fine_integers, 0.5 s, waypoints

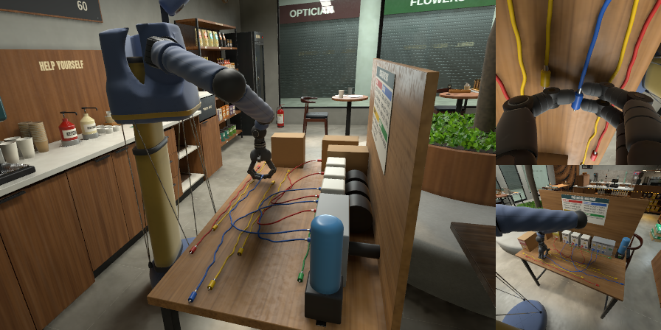R 534 -243 23, 3 7 -100, -98 18 -1, 7, tips 0 -16 157, 15 14 159, -15 14 160. Base. Camera 543 -1743 637, -5 94 -34, 100 4 -5
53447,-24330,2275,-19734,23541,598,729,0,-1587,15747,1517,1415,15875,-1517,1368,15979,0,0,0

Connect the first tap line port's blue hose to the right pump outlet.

53456,-24402,3685,-19760,23550,617,0,0,-733,15261,1517,794,15605,-1517,541,15565,6,0,2
